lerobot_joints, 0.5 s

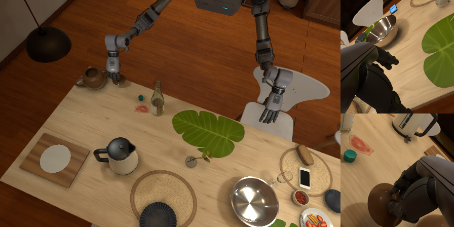R joints 24 35 84 47 -74 -20, 576 -469 104, 0 2 -100, 96 28 0, 11, tips 15 35 123, 22 61 125, 5 61 125, -12 56 122, -30 57 109. L joints 28 26 95 26 -85 2, 593 425 175, 0 0 -100, -100 0 0, 96, tips 15 12 123, 26 -105 124, 5 -106 125, -16 -106 122, -40 -102 103. Torso joints 384. Base. Camera 1381 38 1250, -49 -9 -87, -28 96 6
{"right_j1.pos": 23.6, "right_j2.pos": 34.8, "right_j3.pos": 83.7, "right_j4.pos": 46.9, "right_j5.pos": -73.6, "right_j6.pos": -19.7, "right_grip.pos": 12, "right_thumb_x.pos": 15.4, "right_thumb_y.pos": 34.7, "right_thumb_z.pos": 123.4, "right_index_x.pos": 21.7, "right_index_y.pos": 61.4, "right_index_z.pos": 125.1, "right_middle_x.pos": 5.0, "right_middle_y.pos": 60.8, "right_middle_z.pos": 124.8, "right_ring_x.pos": -11.5, "right_ring_y.pos": 55.9, "right_ring_z.pos": 121.9, "right_little_x.pos": -30.2, "right_little_y.pos": 57.4, "right_little_z.pos": 109.1, "left_j1.pos": 27.8, "left_j2.pos": 26.3, "left_j3.pos": 94.8, "left_j4.pos": 26.0, "left_j5.pos": -85.2, "left_j6.pos": 2.1, "left_grip.pos": 100, "left_thumb_x.pos": 15.0, "left_thumb_y.pos": 12.0, "left_thumb_z.pos": 123.1, "left_index_x.pos": 25.9, "left_index_y.pos": -105.4, "left_index_z.pos": 124.4, "left_middle_x.pos": 5.0, "left_middle_y.pos": -106.2, "left_middle_z.pos": 125.3, "left_ring_x.pos": -16.1, "left_ring_y.pos": -106.3, "left_ring_z.pos": 121.7, "left_little_x.pos": -39.7, "left_little_y.pos": -102.0, "left_little_z.pos": 103.2, "t1.pos": 383.7, "forward.pos": 0.0, "left.pos": 0.0, "turn_left.pos": 0.0}

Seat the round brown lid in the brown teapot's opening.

{"right_j1.pos": 45.5, "right_j2.pos": 38.6, "right_j3.pos": 60.3, "right_j4.pos": 50.1, "right_j5.pos": -80.2, "right_j6.pos": -28.8, "right_grip.pos": 0, "right_thumb_x.pos": 17.1, "right_thumb_y.pos": 51.2, "right_thumb_z.pos": 117.9, "right_index_x.pos": 20.8, "right_index_y.pos": 50.8, "right_index_z.pos": 121.4, "right_middle_x.pos": 5.0, "right_middle_y.pos": 54.0, "right_middle_z.pos": 121.9, "right_ring_x.pos": -12.1, "right_ring_y.pos": 56.5, "right_ring_z.pos": 122.0, "right_little_x.pos": -30.2, "right_little_y.pos": 57.9, "right_little_z.pos": 109.0, "left_j1.pos": 27.7, "left_j2.pos": 26.3, "left_j3.pos": 95.0, "left_j4.pos": 26.1, "left_j5.pos": -85.2, "left_j6.pos": 2.2, "left_grip.pos": 100, "left_thumb_x.pos": 15.0, "left_thumb_y.pos": 11.9, "left_thumb_z.pos": 123.1, "left_index_x.pos": 25.9, "left_index_y.pos": -105.4, "left_index_z.pos": 124.4, "left_middle_x.pos": 5.0, "left_middle_y.pos": -106.2, "left_middle_z.pos": 125.3, "left_ring_x.pos": -16.1, "left_ring_y.pos": -106.3, "left_ring_z.pos": 121.7, "left_little_x.pos": -39.7, "left_little_y.pos": -102.0, "left_little_z.pos": 103.2, "t1.pos": 383.6, "forward.pos": 0.2, "left.pos": -0.3, "turn_left.pos": 0.0}
